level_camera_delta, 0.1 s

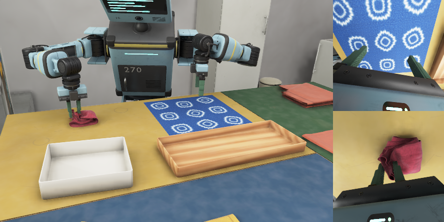R -378 502 1112, 0 100 0, 91 0 42, 24. L 159 419 1234, 0 100 0, 3 0 -100, 110. Base. Camera 546, 1 40 92, 100 -2 0

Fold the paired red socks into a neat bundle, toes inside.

R509482503500515500500 L500500500 B500500500
